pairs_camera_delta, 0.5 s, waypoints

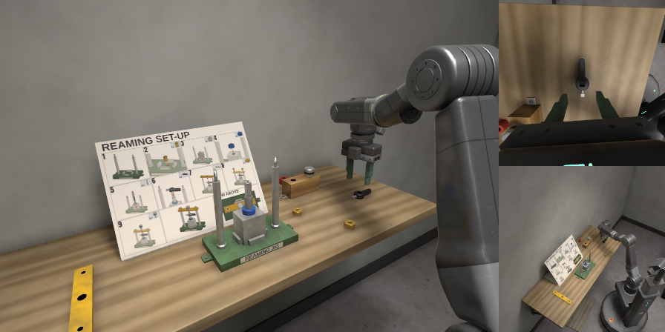R 357 39 890, 6 93 37, 59 26 -76, 54. Base. Camera 435, -4 -94 -35

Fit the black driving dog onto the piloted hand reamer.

position x=+11 y=+21 z=+17 rotation rx=-1.0 ry=+3.1 rz=+2.5 | base forward=+0 left=+0 turn_left=+0.0
